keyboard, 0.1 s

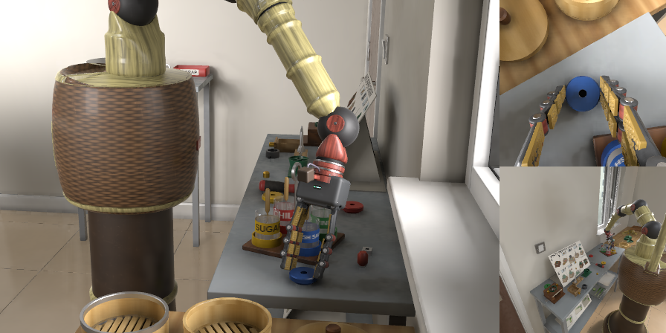R 111 569 1238, -24 90 -35, -83 0 56, 54. Camera 603, 0 29 96, 100 -1 0

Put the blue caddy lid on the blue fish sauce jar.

> r12 x10
